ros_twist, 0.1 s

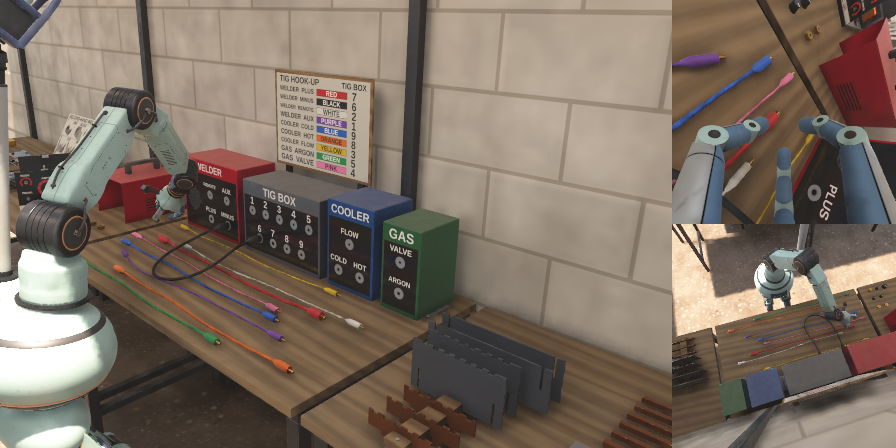R 482 413 122, 4 72 -69, 89 28 35, 40, tips 0 -28 146, 24 14 146, -24 14 147. Base. Camera -529 -1393 782, 68 66 -33, 70 -71 1

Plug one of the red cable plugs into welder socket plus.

twist: {linear: {x: 0.035, y: -0.100, z: -0.036}, angular: {x: 0.09, y: 0.00, z: -0.07}}
gripper: {position: 0.039}
thumb: {thumb_x: 0.000, thumb_y: 0.000, thumb_z: 0.000}
index: {index_x: 0.000, index_y: 0.000, index_z: 0.000}
middle: {middle_x: 0.000, middle_y: 0.000, middle_z: 0.000}
cmd_vel: {linear: {x: 0.000, y: 0.000}, angular: {z: 0.00}}
